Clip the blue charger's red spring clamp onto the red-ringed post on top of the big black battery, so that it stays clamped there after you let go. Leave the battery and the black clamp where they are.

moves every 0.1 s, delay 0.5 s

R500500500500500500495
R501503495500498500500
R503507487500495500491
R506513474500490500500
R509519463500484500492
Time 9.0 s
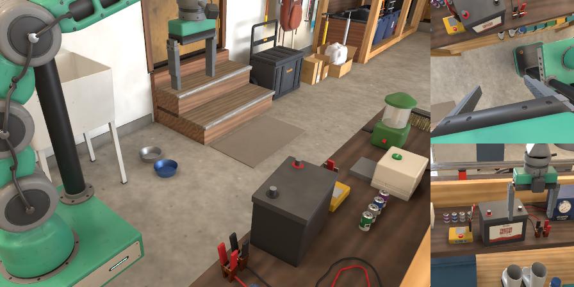C532 R488582457500600500434500425110e422536395

R512524455500478500500
R512526451500473500495
R512526452500471500500
R511525453500470500500
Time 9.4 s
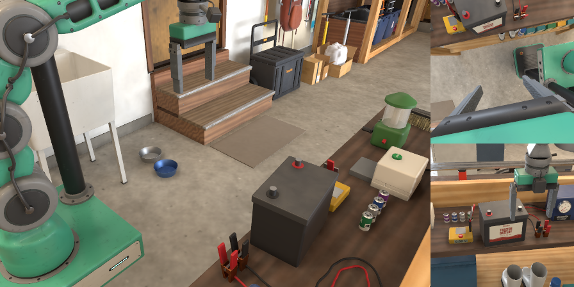C532 R489584453500600500438500422101e421536394

R512523455500471500495
R511524456499470500500
R511525456499470500495
R511526457499470499500
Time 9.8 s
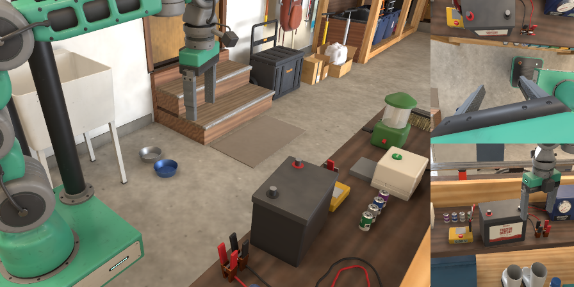C532 R494594435500600500466500406091e416535387

R512527456499470499496
R512529455499470499500
R510524464499476499500
R505513480
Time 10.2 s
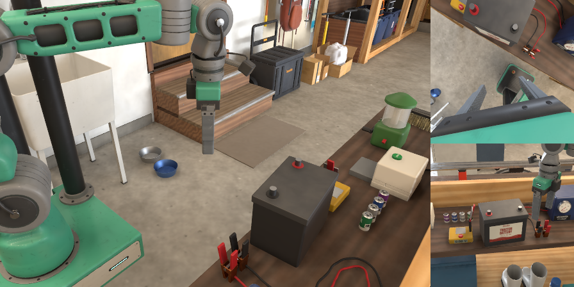C532 R498605417499600501507501400082e412537383

Re502583499
R500499500499500500500e500580499
Re504583499
hold
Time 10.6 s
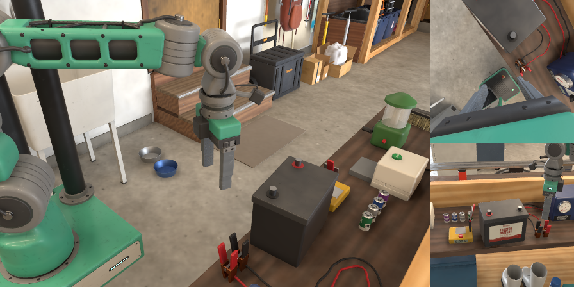C532 R503616399500600501547501412077e412538381

hold
hold
hold
Re500492500
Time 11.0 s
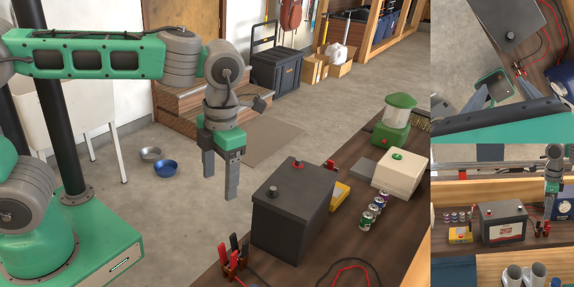C532 R504619397500600500553500415077e413541381

hold
hold
R502508492500495500495
R507519475500485500500
